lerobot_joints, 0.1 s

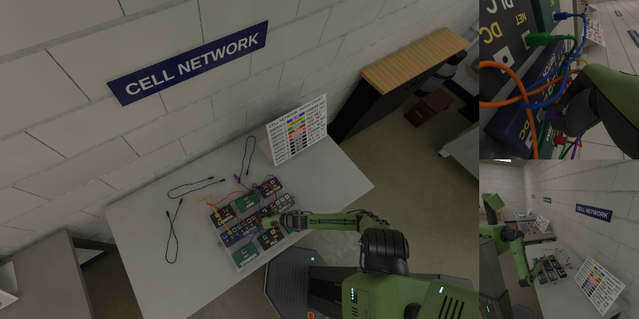R joints -26 24 114 -28 -35, 412 -299 925, 52 -54 -66, 75 66 5, 1, tips 13 37 124, 16 60 125, 7 45 62, -10 44 56. Torso joints 857. Base. Camera 503 -42 2116, 5 -42 -91, -99 -17 2
{"j1.pos": -26.0, "j2.pos": 23.6, "j3.pos": 113.7, "j4.pos": -28.1, "j5.pos": -35.2, "grip.pos": 1, "thumb_x.pos": 12.9, "thumb_y.pos": 36.6, "thumb_z.pos": 123.6, "index_x.pos": 15.6, "index_y.pos": 59.8, "index_z.pos": 125.2, "middle_x.pos": 6.9, "middle_y.pos": 45.4, "middle_z.pos": 62.1, "ring_x.pos": -10.1, "ring_y.pos": 43.6, "ring_z.pos": 55.8, "t1.pos": 857.4, "forward.pos": 0.0, "left.pos": 0.0, "turn_left.pos": 0.0}

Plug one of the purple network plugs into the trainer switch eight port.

{"j1.pos": -26.3, "j2.pos": 23.5, "j3.pos": 112.0, "j4.pos": -26.5, "j5.pos": -35.2, "grip.pos": 0, "thumb_x.pos": 19.1, "thumb_y.pos": 69.3, "thumb_z.pos": 107.6, "index_x.pos": 22.6, "index_y.pos": 26.6, "index_z.pos": 108.1, "middle_x.pos": 6.9, "middle_y.pos": 45.5, "middle_z.pos": 62.1, "ring_x.pos": -10.1, "ring_y.pos": 43.5, "ring_z.pos": 55.9, "t1.pos": 857.2, "forward.pos": 0.0, "left.pos": 0.0, "turn_left.pos": 0.0}
